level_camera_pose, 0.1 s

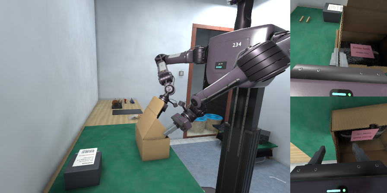R 56 283 793, -49 87 -10, 20 0 -98, 74. L 110 296 610, -81 56 -19, -23 -1 97, 2. Base. Camera 442, 0 18 98, 100 -3 0
R514571448451587490520500402074 L528574403419556481477499597002 B500500500

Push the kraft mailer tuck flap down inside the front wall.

R515568449451587490520500402074 L528574403419556481477499597000
